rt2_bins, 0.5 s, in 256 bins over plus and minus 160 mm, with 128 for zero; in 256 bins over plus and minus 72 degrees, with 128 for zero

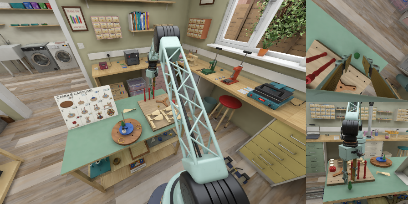R 986 -254 94, 0 0 -100, 50 -86 0, 49. Base. Camera 57 174 758, 69 -32 -65, -42 -91 0

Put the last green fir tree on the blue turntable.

0 128 128 104 128 128 128 185 128 128 128
